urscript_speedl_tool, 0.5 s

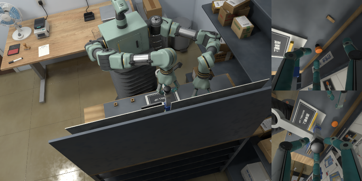R 47 940 651, 2 100 0, 16 0 -99, 47, tips 0 -32 147, 27 16 147, -27 15 147. L 226 1099 670, -14 91 -40, 95 0 -32, 73, tips 0 83 146, 21 -13 147, -22 -13 147. Base. Camera 2137, -10 82 57, 99 12 0

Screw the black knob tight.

speedl(in_tool([0.000, 0.001, 0.000, 0.00, 0.00, 0.09]), a=5) # right
rq_move(193) # right
set_thumb([0.000, 0.015, 0.000]) # right
set_index([-0.010, -0.005, 0.000]) # right
set_middle([0.010, -0.007, -0.001]) # right
speedl(in_tool([0.000, 0.000, 0.000, 0.00, 0.00, 0.00]), a=5) # left
rq_move(124) # left
set_thumb([0.000, 0.000, 0.000]) # left
set_index([0.000, 0.000, 0.000]) # left
set_middle([0.000, 0.000, 0.000]) # left
set_base([0.000, 0.000, 0.000])
